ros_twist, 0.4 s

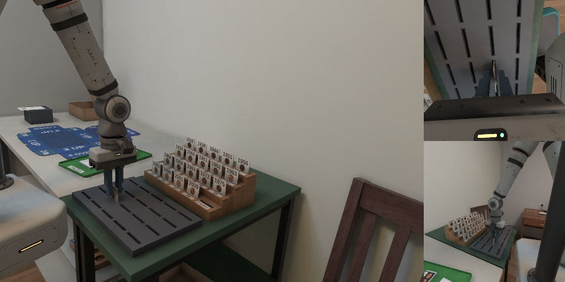R 140 347 870, 0 0 -100, -21 -98 0, 16. Base. Camera 733 -133 1238, -50 82 -28, 84 54 8

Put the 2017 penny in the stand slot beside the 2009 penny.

twist: {linear: {x: 0.000, y: 0.000, z: -0.001}, angular: {x: -0.01, y: 0.00, z: 0.00}}
gripper: {position: 0.007}
cmd_vel: {linear: {x: 0.000, y: 0.000}, angular: {z: 0.000}}
